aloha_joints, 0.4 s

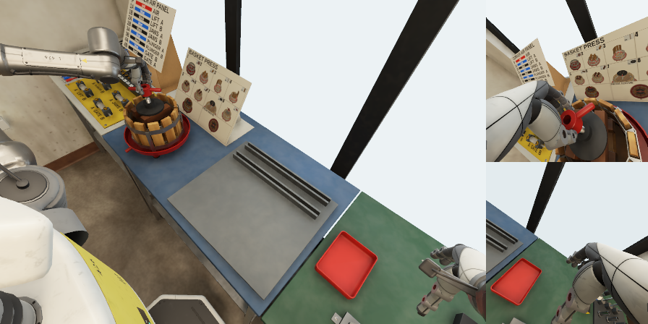R joints 69 95 -53 112 -97 67 -141, 558 -359 305, 0 0 -100, 100 0 0, 104, tips 9 -10 133, 25 112 135, 7 113 135, -11 113 131. L joints 72 116 -84 120 65 -58 76, 503 636 268, 0 0 -100, -75 -66 0, 33, tips 14 -25 134, 26 -75 135, 7 -75 135, -11 -46 61. Torso joints 750. Base. Camera 211 -175 782, 47 44 -77, 71 -70 3
[1.260, 2.016, -1.466, 2.090, 1.139, -1.007, 1.321, 0.32, 0.014, -0.025, 0.134, 0.026, -0.075, 0.135, 0.007, -0.075, 0.135, -0.011, -0.046, 0.061, 1.198, 1.655, -0.933, 1.952, -1.685, 1.164, -2.455, 1.00, 0.009, -0.010, 0.133, 0.025, 0.112, 0.135, 0.007, 0.113, 0.135, -0.011, 0.113, 0.131, 0.750, 0.000, 0.000, 0.000]

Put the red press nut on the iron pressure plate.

[1.232, 2.021, -1.493, 2.085, 1.120, -0.927, 1.308, 0.18, 0.011, -0.052, 0.126, 0.024, -0.061, 0.131, 0.006, -0.061, 0.131, -0.011, -0.047, 0.061, 1.197, 1.655, -0.933, 1.952, -1.685, 1.163, -2.455, 1.00, 0.009, -0.010, 0.133, 0.025, 0.112, 0.135, 0.007, 0.113, 0.135, -0.011, 0.113, 0.131, 0.750, 0.000, 0.000, 0.000]
